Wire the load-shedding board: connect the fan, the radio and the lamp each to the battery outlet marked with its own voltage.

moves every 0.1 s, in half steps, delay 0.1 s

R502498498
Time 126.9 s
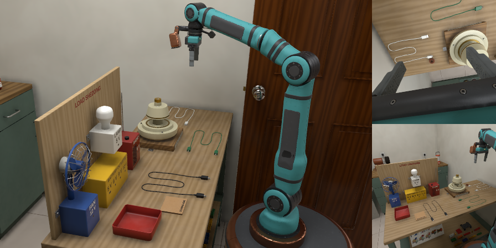C524 R511612677500600500479500402110

E491510
E471531
E450553
E443561
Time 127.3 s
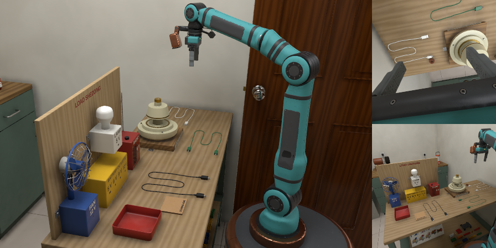C524 R511612677500600500479500402110

E456546
hold
hold
hold
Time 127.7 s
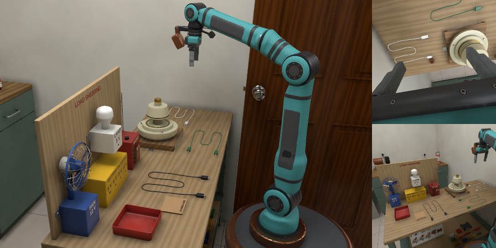C524 R511612677500600500479500402110

hold
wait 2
R503498493500496500460
R503502485500492498460
R503514465499478494460
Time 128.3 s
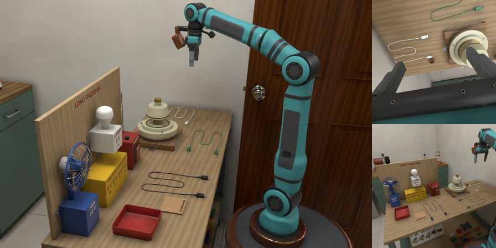C524 R511613677500600500480500402096

R503526440498462490460
R504540408494442487470
R506552385491428485500
R507562366488418482500
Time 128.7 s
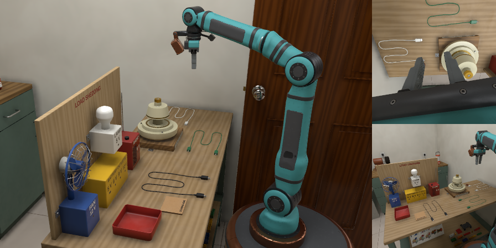C524 R512618665507600499506498400036

R506566358484414482500
R505568353482414481500
R506568353477416482500
R506568353473416482500
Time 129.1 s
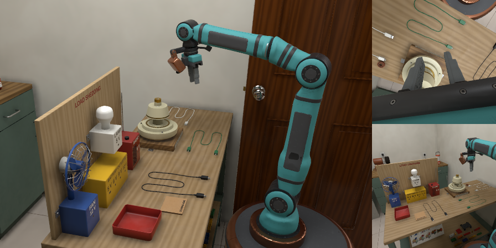C524 R512630640520598497555486418036

R506568354471416482500
R506568353469416483500
R506568352465418484500
R505568353462420485500
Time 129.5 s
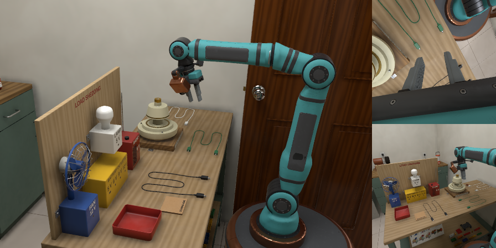C524 R513643614533594495586468460036

R504568355460420485500
R504566354456422485500
R505566353455424485500
R506568352451426486500
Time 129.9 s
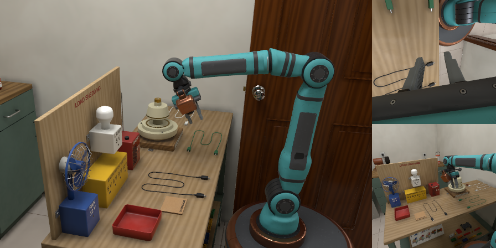C524 R514654591544590493590457507036

R505568353450426486500
R505566353445428486500
R502566354445430487500
R504566355442432488500
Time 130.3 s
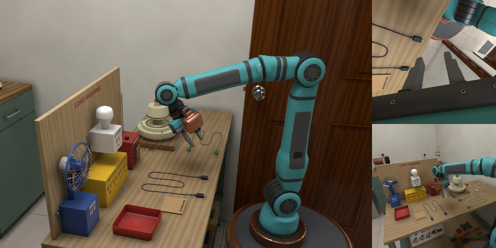C524 R514668562557581490566461564036

R504564360441434488500
R504560374443442491500
R503556395448452491500
R503548426461466494500
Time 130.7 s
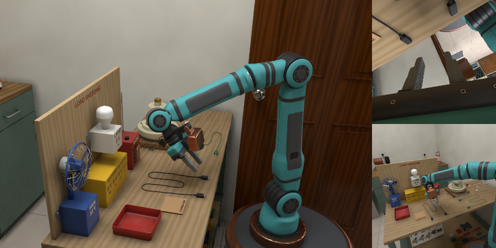C524 R515679538567573489532486594036

R501540454474478495500
R501530477
R502522491494496499500
R502514500
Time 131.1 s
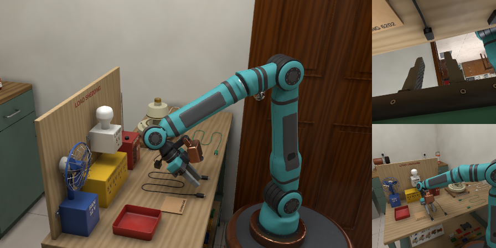C524 R515687530571570487519499598036

hold
R500502502
hold
hold
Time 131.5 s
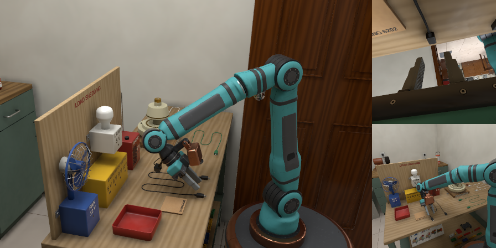C524 R515688529571569487518500598036

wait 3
R502496502
R502494502
hold
hold
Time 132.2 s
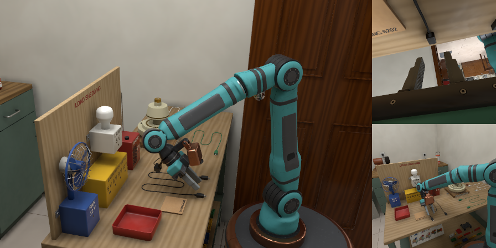C524 R515688530571569487518500598036

hold
R507510503
R511522502
R513534502
R512538500
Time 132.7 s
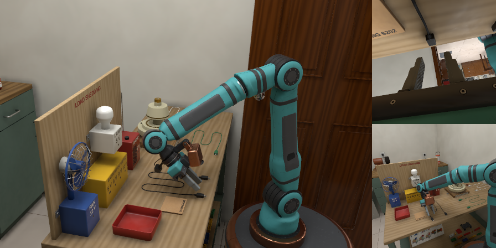C524 R516691530571569487518500598036

R508536500
R506530501
R504520501
R502512502
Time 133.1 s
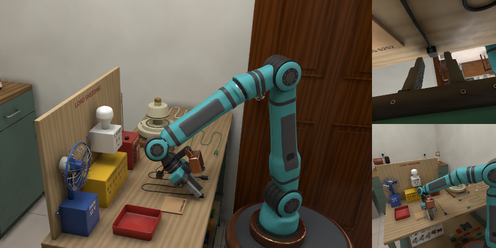C524 R517697530571569487518500598036

R502504502
hold
hold
R502498502500500500464
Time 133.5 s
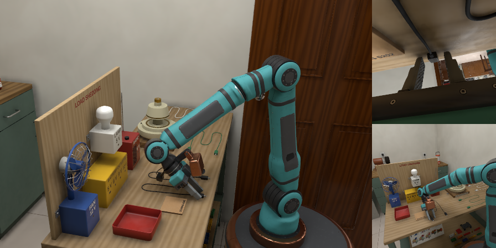C524 R517699530571569487518500598036

hold
hold
hold
hold
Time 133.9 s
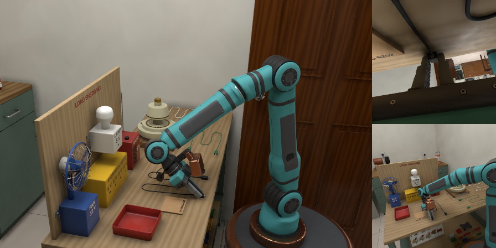C524 R517699530571569487518500598015

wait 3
R502492502
R502482502
R502462502
R500444500502502502500
R498434498509510504500
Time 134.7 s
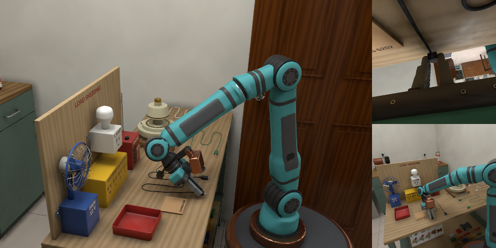C524 R517693530571570487519499598015

R495430497520518506500
R488430492533534513500
R480430486546548520500
R470424478551562524500
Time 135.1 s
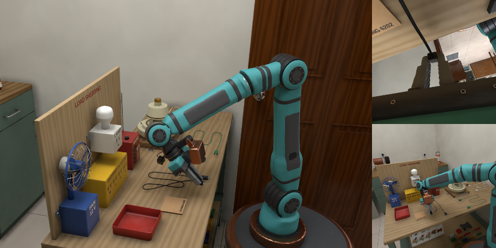C524 R515681528563577488537483591015

R462416470554570528500
R451410461552576529500
R440410452550578531500
R428414441545582531500
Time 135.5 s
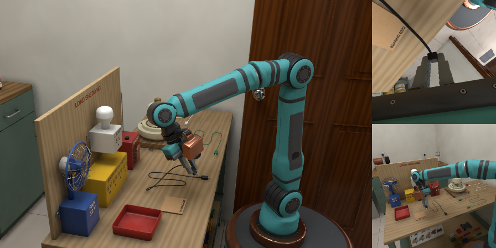C524 R506666521544590492576468557015

R422422434540584533500
R416438428534586534500
R409454425528588535500
R406474423522590536500
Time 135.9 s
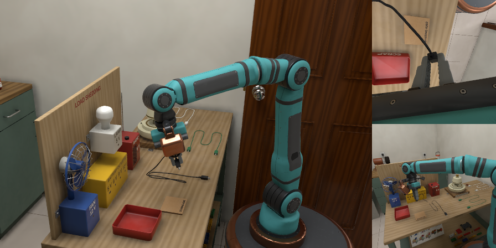C524 R491654509522598497598478502015

R404494420519590538500
R405516421513590541500
R408534422507590542500
R412554427500590541500
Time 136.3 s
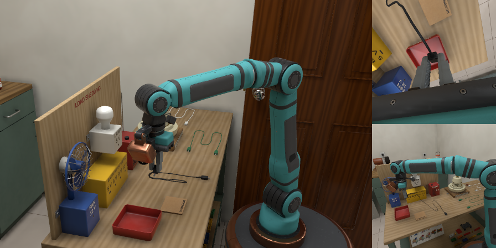C524 R473656494497600502585503448015

R418568431496590543500
R424582441492588543500
R433588449487588545500
R445590459482586546500
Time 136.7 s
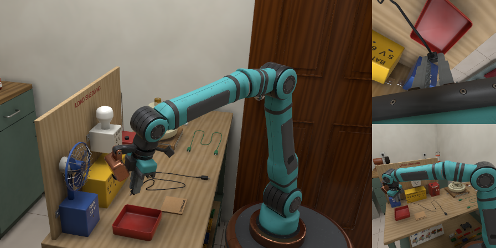C524 R459669483474596506541517410015

R453588468476582546500
R459576478475572549500
R459560488475562549500
R458544497481544548500
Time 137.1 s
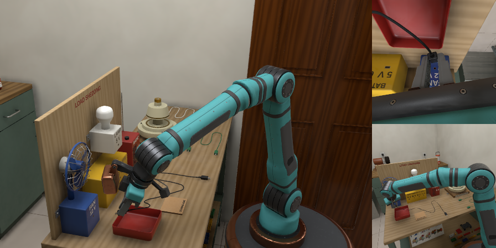C524 R451683478450586511492508401015

R456532504490526545500
R459524507498512537500
R465516509502504530500
R475510509502502520500
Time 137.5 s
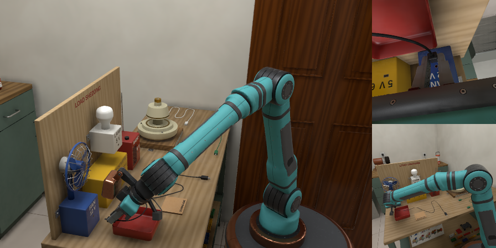C524 R443688478434574514479500402015

R487504507503500512500
hold
hold
hold
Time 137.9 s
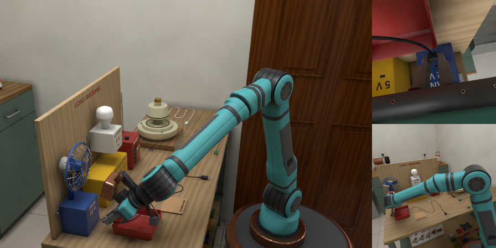C524 R441689479429569515479500402015

R495494505
R488490509498502502500
R482488510
R481490508
R483492508
